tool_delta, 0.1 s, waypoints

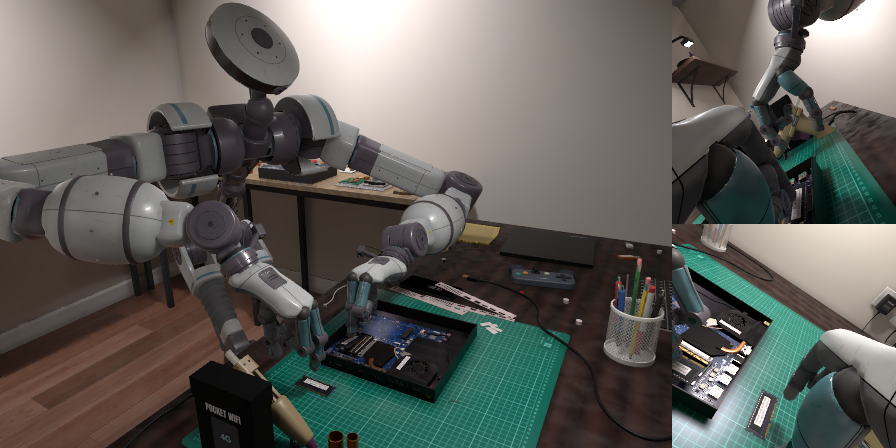R -84 459 699, 6 100 -1, 84 -6 -54, 39, tips 21 17 153, 22 98 154, 9 55 93. L 22 485 821, -27 80 -53, 37 60 71, 0, tips 29 -55 100, 26 -59 153, 8 -54 93. Base. Camera 1273, -1 31 95, 100 3 0

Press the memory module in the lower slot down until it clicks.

R500500500500500499501t500500500i500500500m500500500 L499502503499500500500t500500499i500500500m500500501 B500499500
